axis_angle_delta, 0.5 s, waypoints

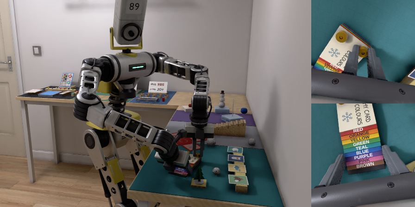R 491 -187 16, -12 65 -75, 98 18 0, 70. L 492 -62 37, 0 0 -100, 81 59 -1, 17. Base. Camera 1053 -1014 512, -62 75 -24, 77 63 0

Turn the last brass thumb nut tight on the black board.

right position: 0.0 0.0 0.0; rotation: 0.26 0.30 0.92 0.1; gripper: 6.2
left position: 0.0 0.0 0.0; rotation: 0.00 0.00 -1.00 69.5; gripper: 0.8
base: 0.0 0.0 0.0
